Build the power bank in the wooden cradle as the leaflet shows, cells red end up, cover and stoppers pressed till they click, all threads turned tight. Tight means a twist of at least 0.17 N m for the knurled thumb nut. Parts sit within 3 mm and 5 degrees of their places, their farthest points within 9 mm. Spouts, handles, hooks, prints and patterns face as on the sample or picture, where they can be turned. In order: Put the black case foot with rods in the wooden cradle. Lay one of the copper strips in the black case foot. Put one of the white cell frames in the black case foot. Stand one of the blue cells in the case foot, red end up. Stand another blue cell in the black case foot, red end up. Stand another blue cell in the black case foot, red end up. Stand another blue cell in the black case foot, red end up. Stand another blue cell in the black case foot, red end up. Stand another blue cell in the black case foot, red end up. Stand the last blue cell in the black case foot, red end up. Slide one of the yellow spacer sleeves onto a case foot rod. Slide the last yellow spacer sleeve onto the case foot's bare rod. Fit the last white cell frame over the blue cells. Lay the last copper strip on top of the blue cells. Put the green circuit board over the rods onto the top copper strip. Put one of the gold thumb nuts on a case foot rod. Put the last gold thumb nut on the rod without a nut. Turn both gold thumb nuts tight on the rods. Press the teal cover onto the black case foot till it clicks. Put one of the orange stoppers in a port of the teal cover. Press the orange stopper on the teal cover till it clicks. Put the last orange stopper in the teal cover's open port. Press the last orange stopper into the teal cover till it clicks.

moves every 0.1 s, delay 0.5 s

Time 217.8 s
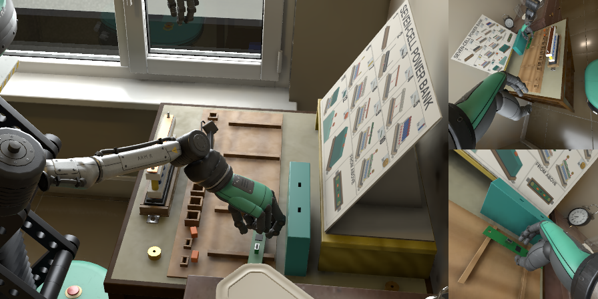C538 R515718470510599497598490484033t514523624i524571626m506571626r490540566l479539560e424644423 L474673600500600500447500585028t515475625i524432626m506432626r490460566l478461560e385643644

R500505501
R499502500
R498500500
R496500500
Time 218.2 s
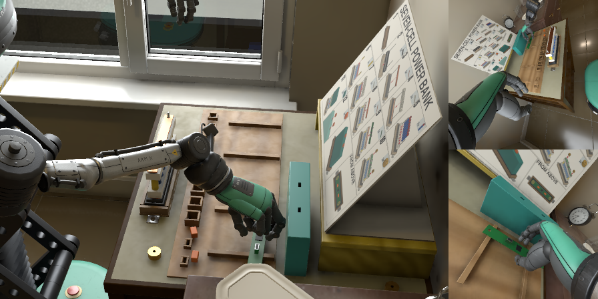C538 R515720469510599497598490483033t514523624i524571626m506571626r490540566l479539560e424645424 L474673600500600500447500585028t515475625i524432626m506432626r490460566l478461560e385643644

R495500501
R496500501
R498499501
R500498500
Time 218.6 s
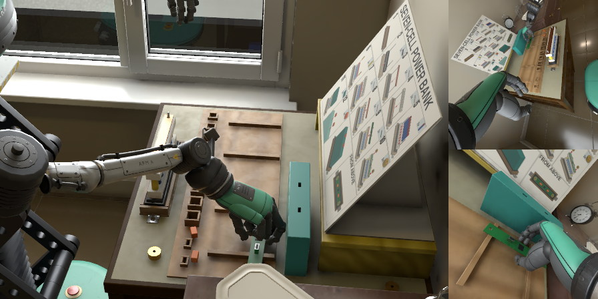C538 R515722469510599497598490483033t514523624i524571626m506571626r490540566l479539560e424646425 L474673600500600500447500585028t515475625i524432626m506432626r490460566l478461560e385643644

R501495499
R501493499500500501500
R501491500500500502500
R501490500500500503500
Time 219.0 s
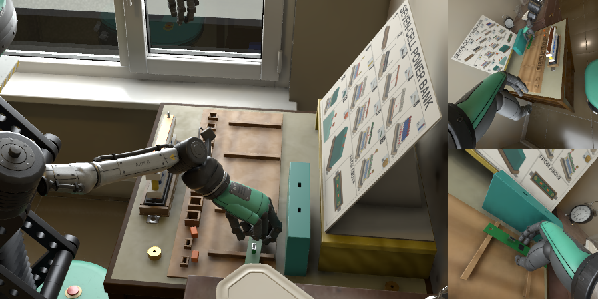C538 R513722469510599497598490483033t514523624i524571626m506571626r490540566l479539560e423646424 L474673600500600500447500585028t515475625i524432626m506432626r490460566l478461560e385643644

R501494500501500504500
R502498500501500504500e505494502
hold
hold
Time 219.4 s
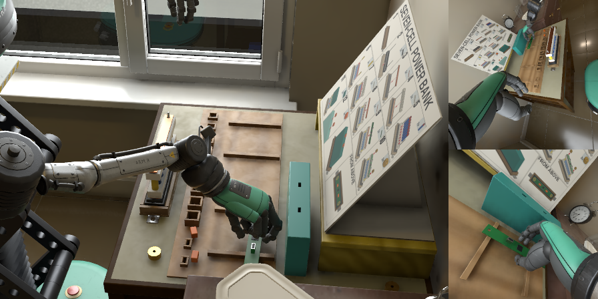C538 R514721469509600497598490483033t514523624i524571626m506571626r490540566l479539560e423646423 L474673600500600500447500585028t515475625i524432626m506432626r490460566l478461560e385643644

hold
hold
R499504500500499500500
R499509500
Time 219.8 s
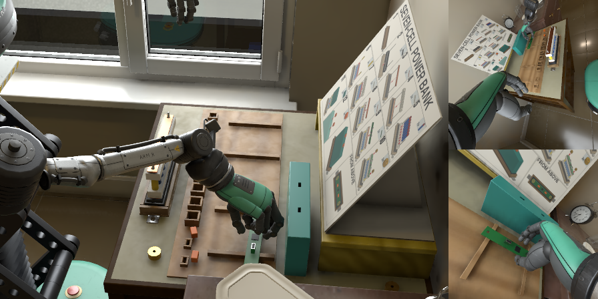C538 R514718469504600497598496483033t514523624i524571626m506571626r490540566l479539560e425644424 L474673600500600500447500585028t515475625i524432626m506432626r490460566l478461560e385643644

R500510500500499500500
R500509500500499500500
R500506500
R499504500
hold
